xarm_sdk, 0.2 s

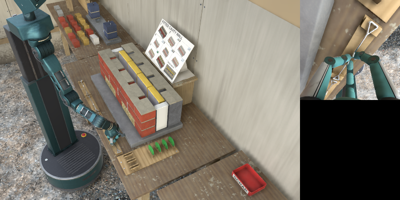R 531 102 785, 0 0 -100, -30 -95 0, 10, tips 0 -7 152, 15 9 153, -15 8 153. Base. Camera 1514 -551 2245, -51 52 -68, 71 70 0
arm.set_servo_cartesian([530.8, 102.0, 784.6, 179.9, 0.0, -17.3])
arm.set_gripper_position(60)
arm.move_thumb(0.0, -6.5, 151.7)
arm.move_index(14.7, 8.5, 153.1)
arm.move_middle(-14.6, 8.4, 153.3)
base.move(0.0, 0.0, 0.0)

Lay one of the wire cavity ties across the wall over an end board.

arm.set_servo_cartesian([530.9, 102.1, 783.5, 179.9, 0.0, -17.3])
arm.set_gripper_position(0)
arm.move_thumb(0.0, 11.1, 140.8)
arm.move_index(9.1, 4.7, 150.3)
arm.move_middle(-7.8, 4.6, 150.0)
base.move(0.1, 0.0, 0.0)
